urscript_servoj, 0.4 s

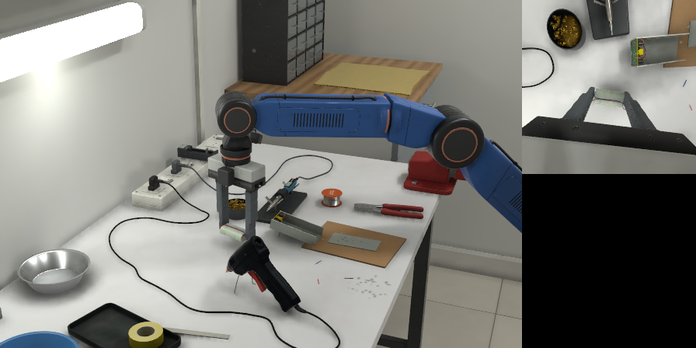R joints -74 41 46 0 93 -44, 514 793 40, 0 0 -100, -88 -47 0, 68. Camera -877 1313 790, 85 -36 -38, -39 -92 0
servoj([-1.2949, 0.7144, 0.7968, 0.0046, 1.6243, -0.7652])
rq_move(119)

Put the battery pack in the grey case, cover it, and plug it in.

servoj([-1.2903, 0.7020, 0.7369, 0.0259, 1.7039, -0.4700])
rq_move(128)
